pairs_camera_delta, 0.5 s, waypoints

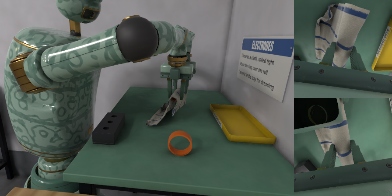R 111 -9 739, 3 92 39, 94 11 -32, 34. L 143 -34 822, -3 98 20, 94 10 -32, 34. Base. Camera 1184, 3 -95 -30

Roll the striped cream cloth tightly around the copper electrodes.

R: position x=+61 y=-45 z=-35 rotation rx=+0.6 ry=-0.5 rz=+1.4 grip=-9 | L: position x=+61 y=-40 z=-34 rotation rx=+0.5 ry=-0.7 rz=+1.4 grip=-10 | base forward=+0 left=+0 turn_left=+0.0
